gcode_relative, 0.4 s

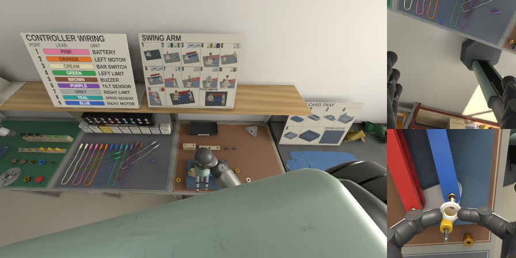R 307 -103 885, 0 -1 -100, -97 25 0, 16, tips 0 -19 129, 23 83 143, 0 14 130, -23 91 139. L 361 429 1380, 0 0 -100, 0 -100 0, 126, tips 0 76 145, 23 -74 147, 0 -74 147, -23 -74 147. Base. Head -13 56. Camera 121 -14 1616, 54 -13 -83, -22 -97 0

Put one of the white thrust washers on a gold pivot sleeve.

T1 G91 G1 X-1.5 Y0.3 Z-13.0 A0.0 B-1.2 C0.2 S1.3
